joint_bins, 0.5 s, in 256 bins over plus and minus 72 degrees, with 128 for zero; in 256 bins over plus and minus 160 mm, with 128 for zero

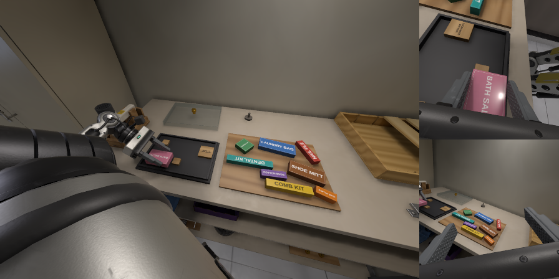R joints -4 27 62 137 -60 90 -51, 283 -287 330, 60 80 -7, 74 -52 43, 110. L joints -43 37 52 106 -74 91 -84, 235 414 59, 39 -68 -62, -87 -49 0, 58. Torso joints 376. Base. Head 42 44. Camera 101 55 473, 54 48 -69, 67 -74 0

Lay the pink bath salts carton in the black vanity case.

128 128 128 128 128 128 128 255 129 127 124 125 126 126 125 130 128 128 128 128 128 128
